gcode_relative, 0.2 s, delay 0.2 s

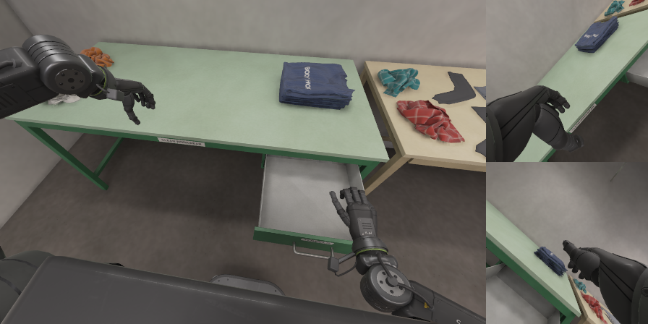R 370 -223 939, 67 4 -74, 74 5 67, 0, tips 54 80 67, 19 67 88, 4 71 94, -11 66 89, -27 76 91. L 487 335 1092, 1 0 -100, -99 15 -1, 51, tips 12 -8 105, 18 -71 105, 3 -71 105, -11 -71 102, -23 -73 92. Base. Head 9 54. Camera 124 11 1435, 58 9 -81, 15 -99 0

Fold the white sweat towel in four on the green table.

T1 G91 G1 X18.0 Y-0.2 Z10.4 A-0.6 B4.7 C1.4 S0.0
